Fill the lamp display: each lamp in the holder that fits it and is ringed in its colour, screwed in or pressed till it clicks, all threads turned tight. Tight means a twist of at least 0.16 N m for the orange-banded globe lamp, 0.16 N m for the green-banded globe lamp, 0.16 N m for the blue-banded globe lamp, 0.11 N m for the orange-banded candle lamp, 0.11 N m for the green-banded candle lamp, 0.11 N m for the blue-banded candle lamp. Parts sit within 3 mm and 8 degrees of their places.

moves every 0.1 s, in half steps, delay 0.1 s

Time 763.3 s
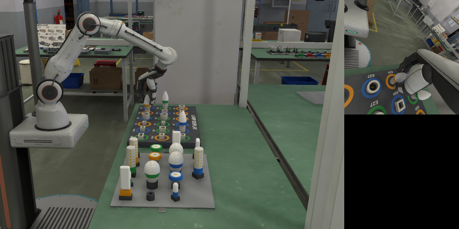C519 R468646722500600500426500567039t522536677i534597678m509597678r486558594l470556585e405541673

hold
Rt500504500i500497500m500497500
R497498496500504500500t500506500i500495500m500495500
R497498496500508500500t500506500i500495500m500495500
R498498498500510500500t500506500i500495500m500495500
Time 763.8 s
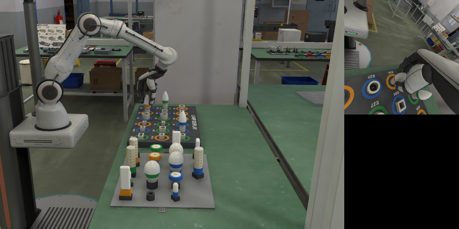C519 R467647722499600499427500569031t522540677i534593678m509593678r486558594l470556585e405541674

R498498498502510500500t500500499i500495500m499500500
R498498498502510498500t500505498i500498499m499498499
R498498498500514498500t501511497i499497499m500496498r500500497l501500497
R498498498500522500500t501512497r500500496l501501496
R498496498500534500500i499496499r500500496
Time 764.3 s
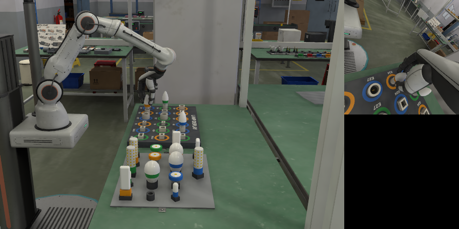C519 R467647722500600499436500577028t521542676i534591678m509591678r486558592l470556583e403540672

R496496499500560498500m500496499r500500496l501501496
R496496499502588498500t502512497i499494498m500495498r500500496
R496496499502600498500t502514497r500500496l500501497
R498496498502604498500m499495498r499501496l500501497
R498496498501594496500r499501496l500501497
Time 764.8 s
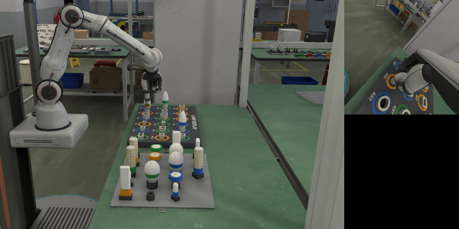C519 R467647722498600499501501600027t521542676i534590678m509591677r486558585l470557577e389532666

R496496499499582496500r500501496l500501497
R496496499499570496500
R498496500499558496500i499493498r500502498l500501497
R498498498499548496500
R498498498500542498500m500494498r499502498
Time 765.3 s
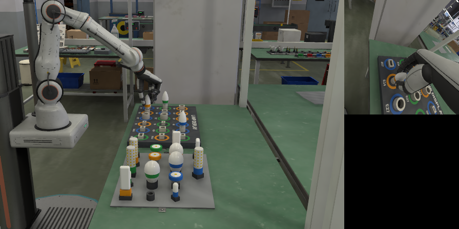C519 R467647722499600499564501577027t521543677i534591678m508591677r486559581l469559573e369527662

R498498500500536498500
R500498500498530498500
R500498498498528498500
R500498500500526498500
R500498500500524500500
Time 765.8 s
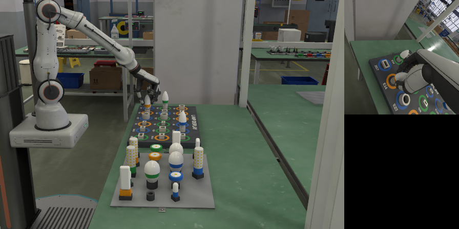C519 R467647722500600499586501552027t522543677i534591678m508591677r486561579l469559572e363527661

R500498498500524500500
R500498498500526500500
R498498498500528500500
R500498500500530500500
R500498498498534500500
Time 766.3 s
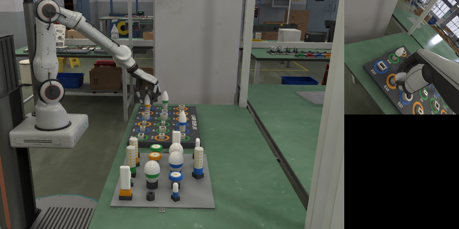C519 R467647722499600500596501529026t521543677i534591678m508591677r486561579l469559572e363527661

R500498498498542500500
R500498498500554498500
R500498498500564498500
R500498500498576500500
R502498500498588500500
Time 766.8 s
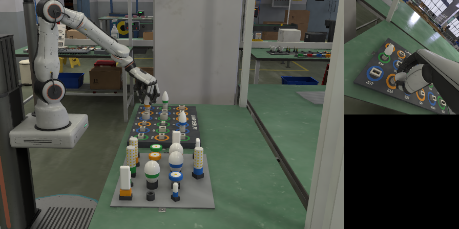C519 R467647722500600500599500483027t522543677i534591678m508591677r486561579l469559572e366527664

R502498498498598500500
R500498498498600502500
R500498498498602502500
R500498498498604502500
R502498498498602502500
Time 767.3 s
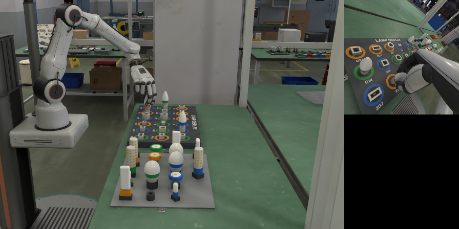C519 R467647722501600500545499411027t522542677i534590678m508590677r486561579l469559572e381533682

R501498496500602502500t500514496i498493498m501496499
R499498496500596502500
R499498496501580504500
R500498498503556504500
R497498496502524502500
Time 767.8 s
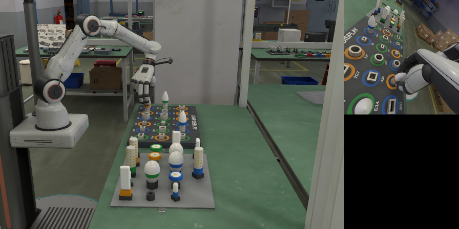C519 R468647722501600498464499407027t520542677i534590678m509590678r486561579l469559572e399544693

R497498496502506502500t504515496i499494498
R498498498
hold
R497498496502498500500t501508498i499497499m500498499
R497498496502496500500t499500500i500499500m500499500
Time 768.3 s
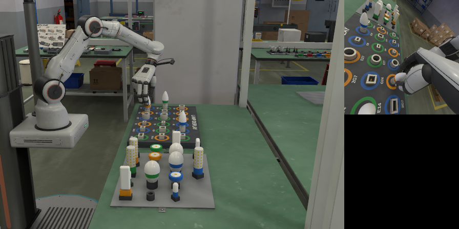C519 R468647722500600499458499409027t521542677i534590677m509590678r486561579l469559572e402546693

R498498498500494500500t499499500i500501500m500501500
R498498498500492502500t500499500i500502500m500502500
R498498498500490500500t500498500i500502500m500503500
R498498498500486500500t500498500i500503500m500503500
R498498498500474500500t500496499i500504500m500504500r500500504l501498505
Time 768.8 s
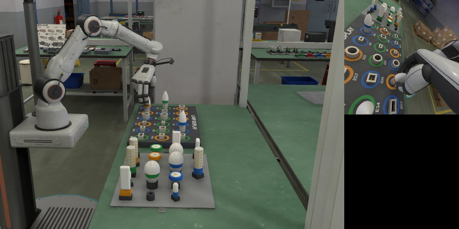C519 R468647722500600499465499406033t520539677i534592678m509593678r486561579l469559572e401545693

R498498498502460500500t501497500r500498505l500498504
R498498498502440500500t501499500r500497510l501497508
R498498498500418500500l501499504
R496496499500402498500r500500505
R496496499500398498500r500500503l500500502
